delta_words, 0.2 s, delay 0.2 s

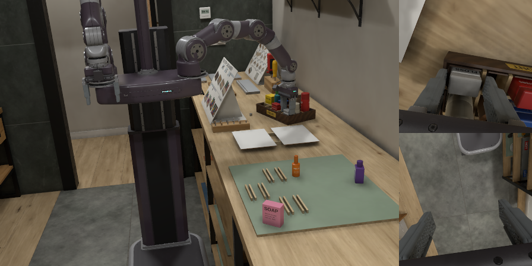R -374 389 1482, 0 100 0, 99 0 13, 94. L 394 642 2005, -1 100 0, -44 -1 90, 54. Base. Camera 705, -2 34 94, 100 7 0

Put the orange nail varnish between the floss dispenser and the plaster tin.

R right 0 L up 22 near 2 tipaway 0 B500500500
